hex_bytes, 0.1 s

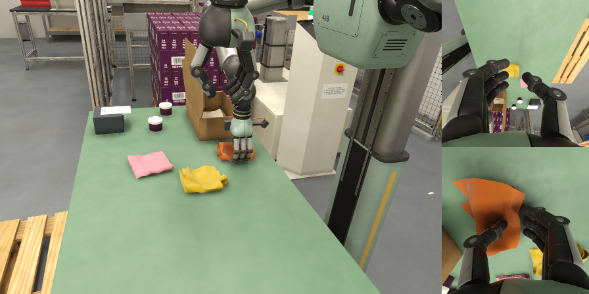R 84 563 983, -1 100 3, 25 3 -97, 26, tips 0 -23 145, 23 21 146, 0 21 146, -23 21 146. L 11 189 564, -2 99 13, -97 1 -24, 23, tips 0 21 145, 23 -19 147, 0 -19 146, -23 -19 146. Base. Camera 587, 2 48 88, 100 -4 0

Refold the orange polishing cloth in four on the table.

8057FD813800800800CAF800800800800800800800800800800800800800800800800800800D17800800800800800800800800800800800800800800800
